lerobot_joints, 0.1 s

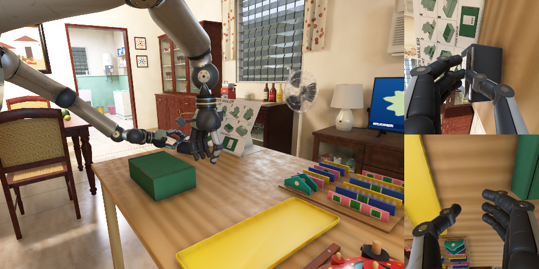R joints 105 34 -120 84 -70 14 49, 599 -260 173, 0 0 -100, 0 100 0, 33, tips 0 -27 145, 23 25 146, 0 24 146, -23 25 146. L joints 55 39 -100 72 30 -24 86, 774 228 82, 96 -15 -25, -27 -9 -96, 0, tips 0 -2 140, 23 -23 146, 0 -14 144, -23 -23 147. Torso joints 772. Base. Camera 213 -800 411, 54 80 -25, 82 -57 -4
{"right_j1.pos": 104.9, "right_j2.pos": 34.3, "right_j3.pos": -119.8, "right_j4.pos": 84.1, "right_j5.pos": -70.1, "right_j6.pos": 14.1, "right_j7.pos": 48.8, "right_grip.pos": 26, "right_thumb_x.pos": 0.0, "right_thumb_y.pos": -26.6, "right_thumb_z.pos": 145.1, "right_index_x.pos": 23.0, "right_index_y.pos": 25.2, "right_index_z.pos": 146.2, "right_middle_x.pos": 0.0, "right_middle_y.pos": 24.4, "right_middle_z.pos": 146.3, "right_ring_x.pos": -23.0, "right_ring_y.pos": 24.7, "right_ring_z.pos": 146.5, "left_j1.pos": 54.5, "left_j2.pos": 38.6, "left_j3.pos": -99.5, "left_j4.pos": 71.8, "left_j5.pos": 30.4, "left_j6.pos": -23.7, "left_j7.pos": 85.8, "left_grip.pos": 0, "left_thumb_x.pos": 0.0, "left_thumb_y.pos": -1.9, "left_thumb_z.pos": 139.7, "left_index_x.pos": 23.0, "left_index_y.pos": -23.4, "left_index_z.pos": 146.3, "left_middle_x.pos": 0.0, "left_middle_y.pos": -14.3, "left_middle_z.pos": 144.1, "left_ring_x.pos": -23.0, "left_ring_y.pos": -23.0, "left_ring_z.pos": 146.5, "t1.pos": 772.1, "forward.pos": 0.0, "left.pos": 0.0, "turn_left.pos": 0.0}

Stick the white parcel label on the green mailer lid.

{"right_j1.pos": 104.9, "right_j2.pos": 34.3, "right_j3.pos": -119.8, "right_j4.pos": 84.0, "right_j5.pos": -70.1, "right_j6.pos": 14.1, "right_j7.pos": 48.8, "right_grip.pos": 27, "right_thumb_x.pos": 0.0, "right_thumb_y.pos": -27.2, "right_thumb_z.pos": 145.0, "right_index_x.pos": 23.0, "right_index_y.pos": 24.8, "right_index_z.pos": 146.4, "right_middle_x.pos": 0.0, "right_middle_y.pos": 24.5, "right_middle_z.pos": 146.6, "right_ring_x.pos": -23.0, "right_ring_y.pos": 24.8, "right_ring_z.pos": 146.7, "left_j1.pos": 54.5, "left_j2.pos": 38.7, "left_j3.pos": -99.6, "left_j4.pos": 71.9, "left_j5.pos": 30.3, "left_j6.pos": -23.8, "left_j7.pos": 85.8, "left_grip.pos": 0, "left_thumb_x.pos": 0.0, "left_thumb_y.pos": -14.1, "left_thumb_z.pos": 131.7, "left_index_x.pos": 23.0, "left_index_y.pos": -23.5, "left_index_z.pos": 146.3, "left_middle_x.pos": 0.0, "left_middle_y.pos": 1.2, "left_middle_z.pos": 137.4, "left_ring_x.pos": -23.0, "left_ring_y.pos": -23.1, "left_ring_z.pos": 146.5, "t1.pos": 772.1, "forward.pos": 0.0, "left.pos": 0.0, "turn_left.pos": 0.0}
